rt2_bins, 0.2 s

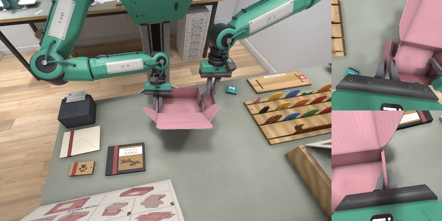R 460 -76 19, 52 -15 -84, -16 -98 7, 10. L 478 149 107, 24 -5 -97, -18 -98 1, 14. Base. Camera 881 -108 579, -59 10 -80, 19 98 -2

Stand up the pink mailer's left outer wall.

0 128 129 128 128 128 128 234 132 147 138 99 133 128 222 128 128 128
